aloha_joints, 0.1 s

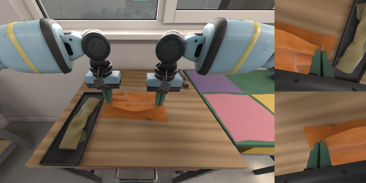R joints 147 26 -100 99 111 -87 72, 501 -88 859, -7 1 -100, 1 100 1, 3. L joints 146 29 -100 97 110 -89 66, 518 117 860, -7 1 -100, 1 100 1, 2. Torso joints 243. Base. Head 0 42. Camera 247 0 1149, 74 0 -67, 0 -100 0
[2.547, 0.500, -1.749, 1.695, 1.916, -1.558, 1.152, 0.02, 2.558, 0.450, -1.749, 1.727, 1.938, -1.517, 1.249, 0.03, 0.243, 0.000, 0.000, 0.000, -0.002, 0.733]

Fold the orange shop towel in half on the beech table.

[2.551, 0.522, -1.779, 1.771, 1.902, -1.512, 1.196, 0.00, 2.548, 0.466, -1.758, 1.798, 1.916, -1.485, 1.299, 0.05, 0.242, 0.000, 0.000, 0.000, -0.001, 0.733]
